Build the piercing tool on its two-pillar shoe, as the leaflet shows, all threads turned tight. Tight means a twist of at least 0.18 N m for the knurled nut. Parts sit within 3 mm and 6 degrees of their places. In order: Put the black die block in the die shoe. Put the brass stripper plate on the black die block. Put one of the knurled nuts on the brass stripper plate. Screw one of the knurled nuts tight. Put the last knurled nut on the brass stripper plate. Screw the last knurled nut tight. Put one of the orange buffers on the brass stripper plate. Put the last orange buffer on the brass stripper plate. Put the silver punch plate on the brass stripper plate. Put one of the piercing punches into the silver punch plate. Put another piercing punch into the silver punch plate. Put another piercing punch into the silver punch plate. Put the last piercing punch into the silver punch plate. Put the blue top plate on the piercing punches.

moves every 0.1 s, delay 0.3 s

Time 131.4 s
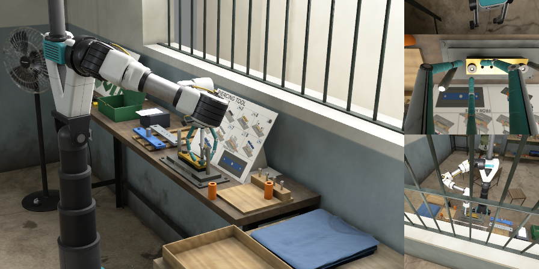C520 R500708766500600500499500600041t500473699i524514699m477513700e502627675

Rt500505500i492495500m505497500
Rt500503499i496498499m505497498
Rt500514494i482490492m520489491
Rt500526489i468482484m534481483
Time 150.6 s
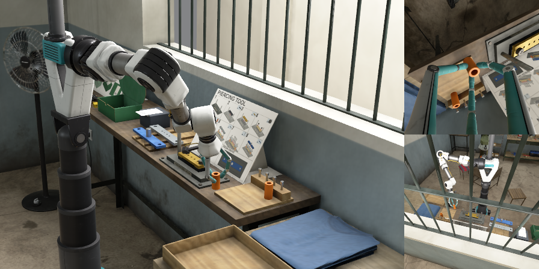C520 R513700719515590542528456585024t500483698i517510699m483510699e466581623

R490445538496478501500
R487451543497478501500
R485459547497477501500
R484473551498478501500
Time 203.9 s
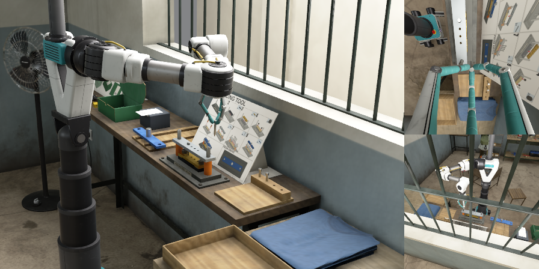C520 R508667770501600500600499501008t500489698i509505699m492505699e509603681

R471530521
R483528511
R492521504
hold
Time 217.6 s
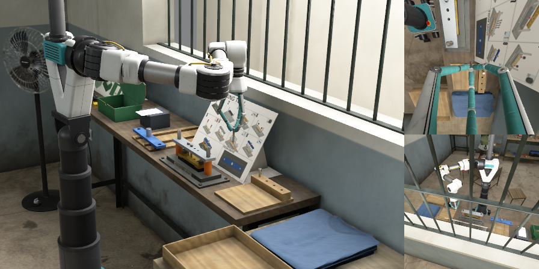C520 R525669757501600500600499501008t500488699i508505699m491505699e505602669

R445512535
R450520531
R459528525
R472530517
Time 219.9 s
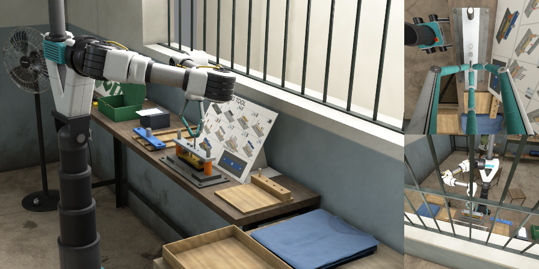C520 R493685778500600500600500501008t500488699i508504699m491505699e509611688

R497506501499500499500
R497506501499500498500t500509497i490494496m509492496
R498506501
R498506501499500499500
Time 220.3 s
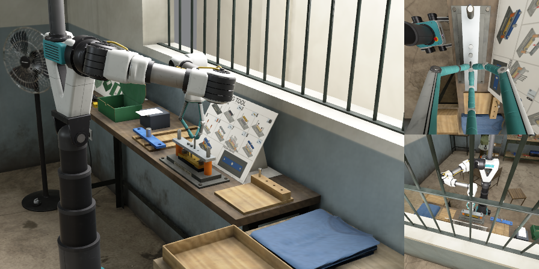C520 R493688779501600499600499501008t500488699i508504699m491505699e509612690

R498505500
R498505500
R499505500t500510497
R499506500i490493495m510492495
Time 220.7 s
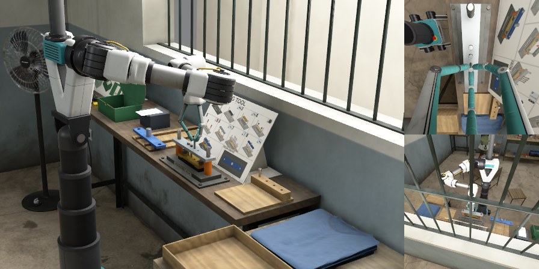C520 R493690779502600497600498501008t500488699i508504699m491504699e509613691

R499506500i489492495
R498506501m511491495
R498506501
R498506500t500511496
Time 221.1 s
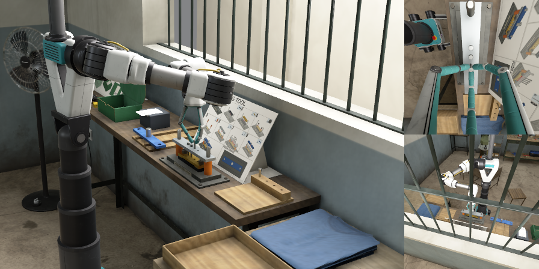C520 R493692779502600497600498501008t500488699i508504699m491504699e509615691

R498506500
R498505500
R499505500
R499505500
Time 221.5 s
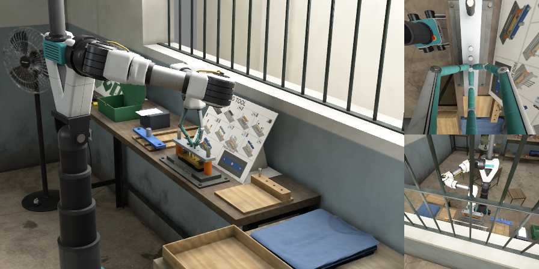C520 R493695779502600497600498501008t500488699i508504699m491504699e509616691

R499506500i488492495m512491495
R498506500t500512496
R498504501i487491494m513490494
R498499500
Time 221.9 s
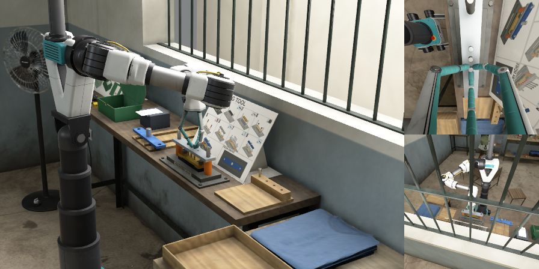C520 R493697779502600497600498501008t500488699i508504699m491504699e509617691

Ri488491495
hold
hold
hold
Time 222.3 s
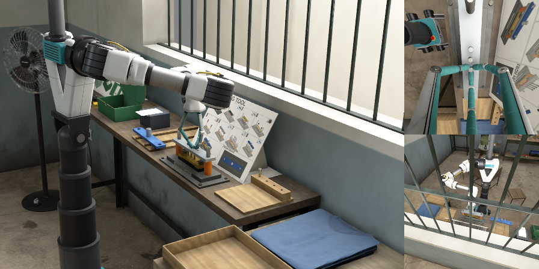C520 R493697779502600498600498501008t500488699i507504699m491504699e509617691

hold
Rt500509497i490493496m511492495
Rt500504499i496497499m504497499
Rt500499500i501500500m499500500
Rt500499500i501501500m499501500
Rt500498500i502501500m499501500
Rt500498500i502501500m498501500
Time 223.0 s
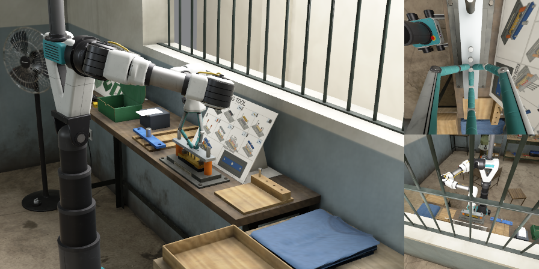C520 R493697779502600498600498501009t500487699i508504699m490505699e509617691

Rt500495500i506503500m495503500
Rt500487500i514508500m489507499
Rt500484500i517510500m490506500
Rt500485500i515509500m494504500
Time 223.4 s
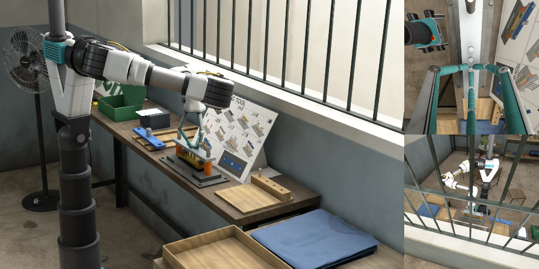C520 R493697779502600497600498501013t500485699i509505699m488506699e509617691

R498498501t500491501i510506501
R498489500t500501501i500500501
R499478500
R506466495t500505500i496498500
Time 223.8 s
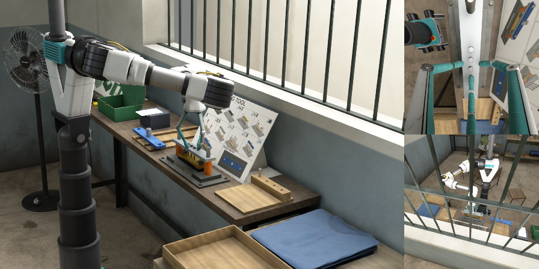C520 R493697779502600497600498501047t500467699i528516699m478512699e509617691

R516460488501500499500t500501500i499500500
R529460479502501497500t500506499i493496499m506497499
R538465471504501496500t500502500i498499500m500501500
R545472465505502494500t500503499i497498499m502499499
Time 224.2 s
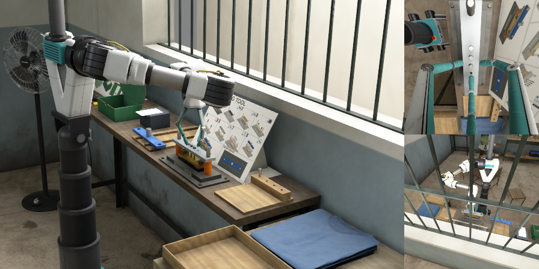C520 R494690778502600498600498501044t500470700i526515700m478513699e509613689

R549479463506503493500t500500501i501500500m497502500
R551486461505503490500m498501500e482487446
R551492461505503488500m497501501e480489450
R551498462505504487500
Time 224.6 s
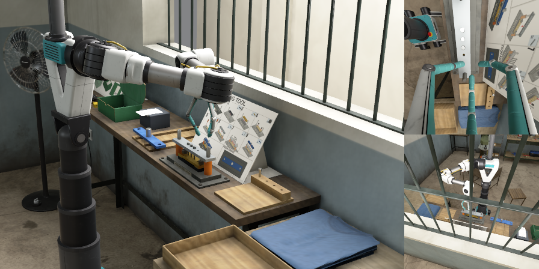C520 R508679769507600503600493500037t500474699i522513699m480512698e506607673

R551505463504504487500
R551512465503505489500t500500499
R551518467501505493500
R549523473499506500500
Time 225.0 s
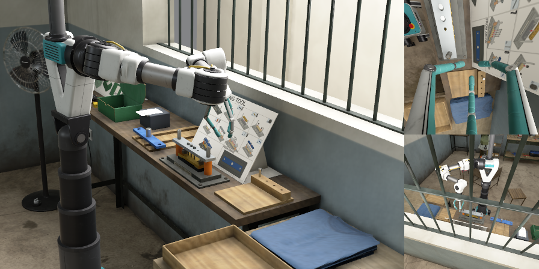C520 R527677756520598508598480495040t500474700i523513699m477513699e499604657

R545527480497505507500
R537529489496505513500
R529529496495504517500
R520526500495503518500e518507536
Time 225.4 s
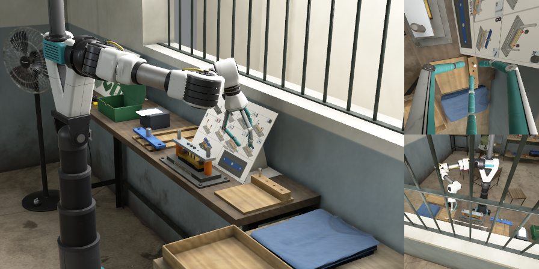C520 R545683744526596507596475488040t500474699i523513699m477513699e497605653

R513524503496502516500
R507523503497501510500
R502521502
R499515501
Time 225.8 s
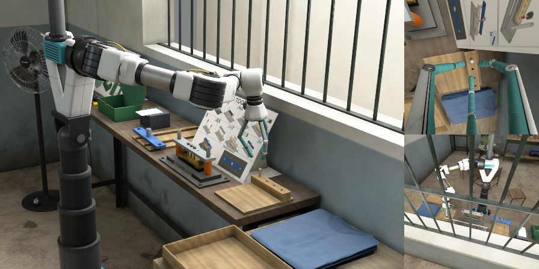C520 R553694742506600501599494485040t500474699i523513699m477513699e502608664

R498507500500500500500
hold
hold
hold
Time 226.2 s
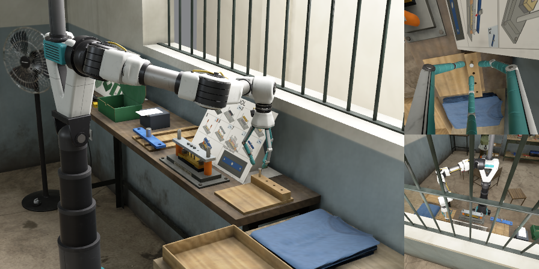C520 R554701743500600499599500484040t500474699i523513699m477513699e504610668

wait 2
R499504501t500504500i496498500m504498500
R500510501
R500513501t500504500m504498500
R499512501501501499500t500500501i499500500m501500500
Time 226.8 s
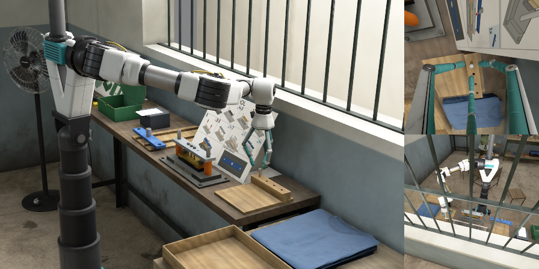C520 R555702743500600499599500484038t500475699i522512699m478513699e504610668

R499507501t500504499i494497498m506497498
Rt500502500i499499500m502499500
R498500500500500500500t500503500i498499500m502499500
R498499500t500506499i494496499m507496499
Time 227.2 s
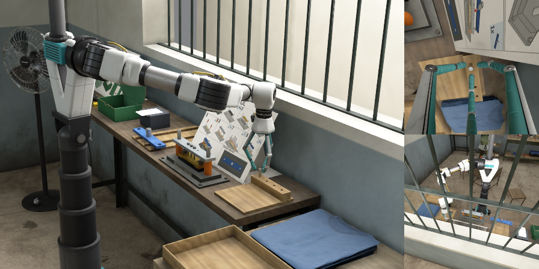C520 R555706743500600500599500484029t500479699i518510699m482510699e504612669

Rt500501500i499500500m501499500
Rt500498501i502501501m498501501
Rt500502501i499500501m501500501
Ri498499501
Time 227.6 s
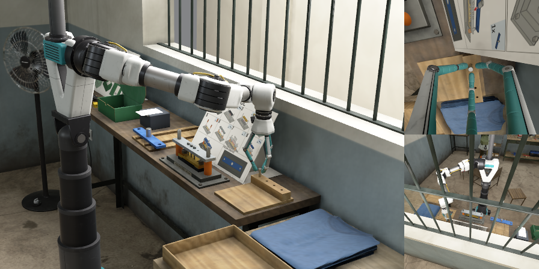C520 R555706743500600500599500484017t500484698i513507698m488507698e504612669

Rt500506500i497498500m504498500
Rt500505500i497498500m504498500
Rt500505500i496498500m504498500
Ri496498500m504498500
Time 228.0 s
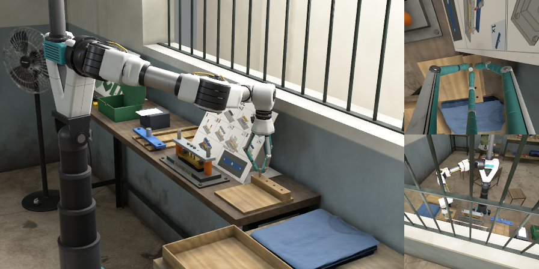C520 R555706743500600500599500484015t500487700i513508699m488507699e504612669

Rt500501500i501500500m501499500
Rt500506498i495497498m506496497
Rt500511496i489493495m512492495
Rt500514495i485491494m516490493
Rt500513495
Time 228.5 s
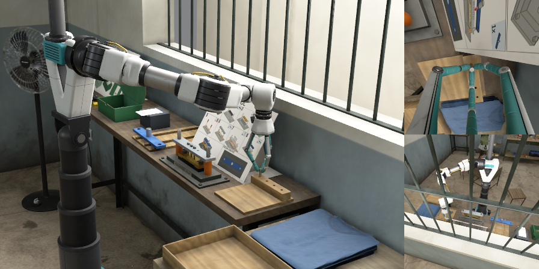C520 R555706743500600500599500484011t500489700i511506699m490506700e504612669

Rt500509497i491495497m510493496
hold
Rt500508497
R499494501
R499486501
R499476500
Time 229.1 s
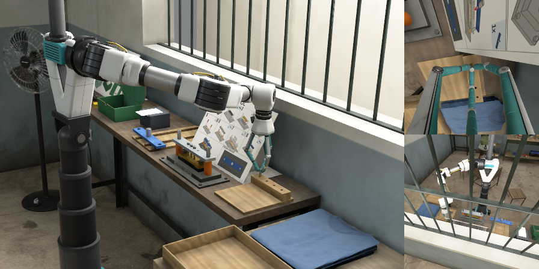C520 R555706743500600500599500484008t500491699i509506699m491506699e504612669

R498470500
R493464502
R486460506
R475456512500499500500e500484495
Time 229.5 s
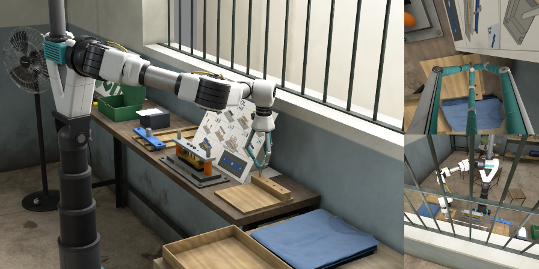C520 R555700743500600500599500484008t500491699i510506699m491506699e504610668

R463455518500497500500
R452458523499496500500
R446461526499495501500
R444465528500494501500t500510497i489493496m512492495
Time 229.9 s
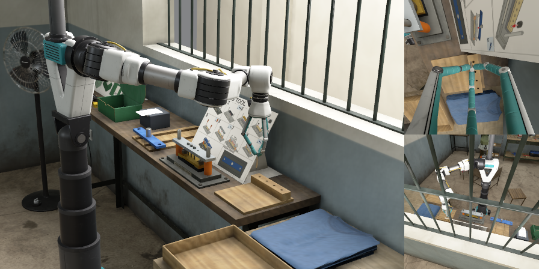C520 R549687746501600500599499485008t500491699i510506699m491506699e503605666

R443469528500494501500t500511496i488492495m514491494
R441474529500494501500t500508497i491494496m511493495
R439479530500494500500i491495496
R438489531500494501500e507499520
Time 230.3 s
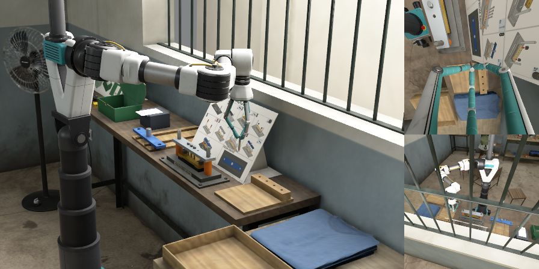C520 R530675756500600500600500491008t500491699i509506699m491506699e504603667

R437500531500494501500m510493496e508501526
R442512528500495501500
R451523523
R465528516
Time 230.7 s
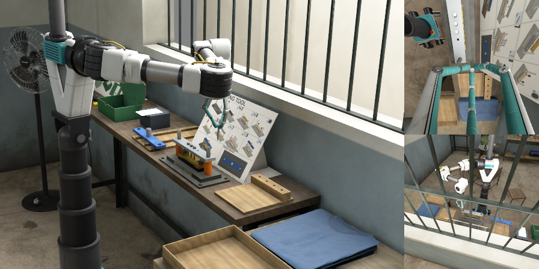C520 R510670766500600500600500498008t500490699i510506699m491506699e507602675

R480528509
R490521504
R496512501
hold
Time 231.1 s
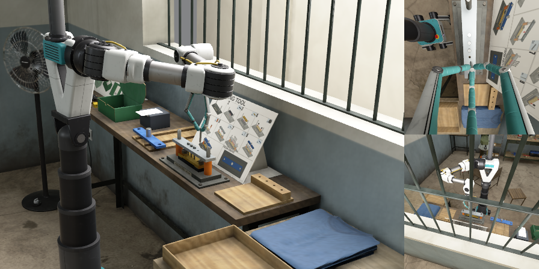C520 R497679773500600500600500501008t500491699i510506699m491506699e509607682

hold
hold
hold
hold
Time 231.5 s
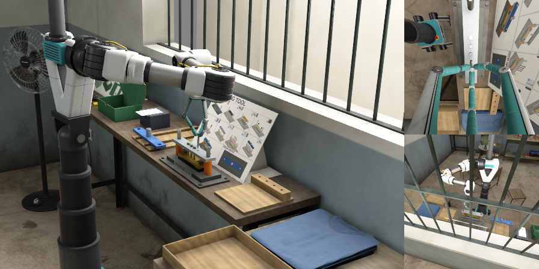C520 R496682773500600500600500501008t500491699i510506699m491506699e508609682

hold
R499500500
R500502499
R500504499
R499505499
R499505500
R499505500500500499500m510492495
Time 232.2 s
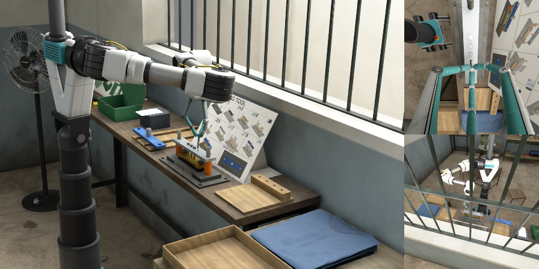C520 R497683773500600500600500501008t500491699i510506699m491506699e508609682

R498505500
R497504500500500498500
R496504500500500498500
R496504501500500497500
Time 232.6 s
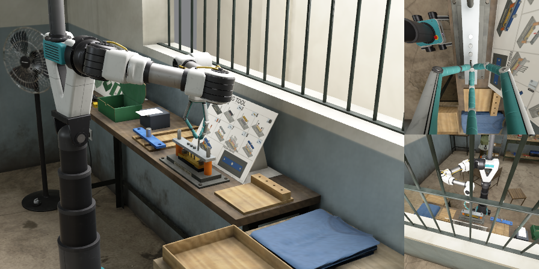C520 R497685773500600500600500501008t500490699i510506699m491506699e508610682

R497504501
R497504500499500497500
R497503500
R496503500500500497500
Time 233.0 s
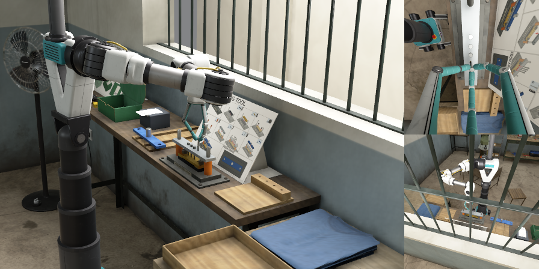C520 R496687773503600500600497501008t500490699i510506699m491506699e508611682

R496504501
R497505501500499498500
R498505500
R498505500
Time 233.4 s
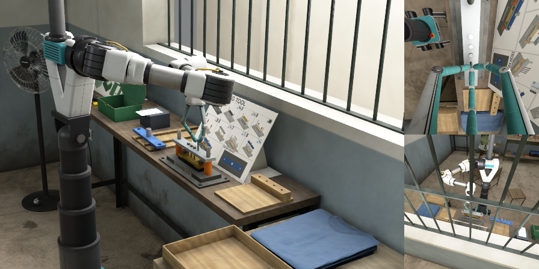C520 R496689773506600500600494501008t500490699i510505699m491506699e508612683

R498506500
R498506500
R498506500
R499506500
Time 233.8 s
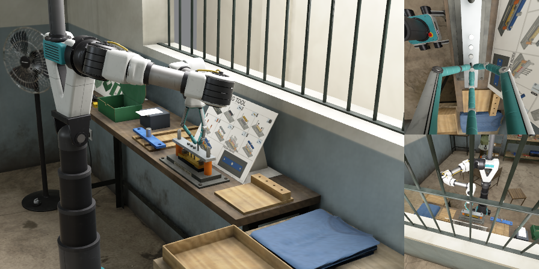C520 R496691773506600500600494502008t500490699i510506699m491506699e508613683

R499506500
R499506500
R499505500
R498506500
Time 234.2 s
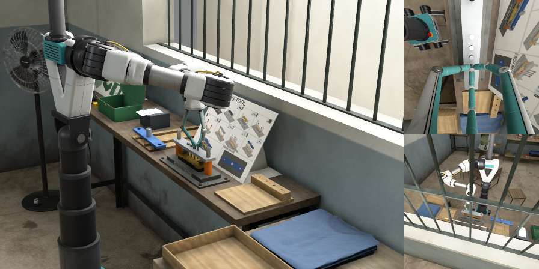C520 R496694773506600500600494502008t500490699i510505699m491506699e508614683

R498506500
R498506500
R499505501
R499505501
